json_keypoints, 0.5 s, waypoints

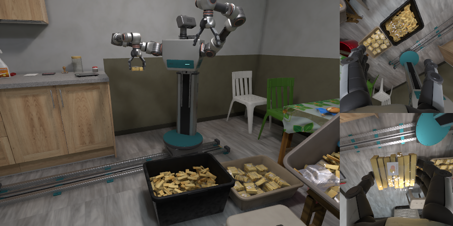R 421 -270 1030, 0 0 -100, -64 77 0, 90, tips 0 -57 145, 23 50 147, 0 50 147, -23 50 146. L 591 341 1214, 0 0 -100, 0 -100 0, 126, tips 0 76 145, 23 -74 147, 0 -74 147, -23 -74 147. Base. Camera 1858 631 1205, -87 -37 -33, -39 92 0
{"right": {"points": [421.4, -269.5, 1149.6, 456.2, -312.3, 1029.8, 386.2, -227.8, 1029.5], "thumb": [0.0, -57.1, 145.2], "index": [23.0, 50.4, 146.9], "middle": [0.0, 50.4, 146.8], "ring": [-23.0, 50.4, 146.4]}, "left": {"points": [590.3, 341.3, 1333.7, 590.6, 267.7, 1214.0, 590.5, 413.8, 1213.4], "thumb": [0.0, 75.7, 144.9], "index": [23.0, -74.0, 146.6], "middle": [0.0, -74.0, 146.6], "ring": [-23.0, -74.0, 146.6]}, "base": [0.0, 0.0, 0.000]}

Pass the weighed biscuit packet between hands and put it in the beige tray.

{"right": {"points": [421.6, -271.4, 1149.2, 451.8, -308.2, 1029.3, 391.2, -235.0, 1029.2], "thumb": [0.0, -46.9, 145.5], "index": [23.0, 46.1, 147.0], "middle": [0.0, 45.3, 146.5], "ring": [-23.0, 45.5, 146.6]}, "left": {"points": [591.0, 338.9, 1334.1, 591.1, 265.9, 1214.1, 591.0, 412.0, 1214.0]}, "base": [-32.7, 33.0, 0.101]}
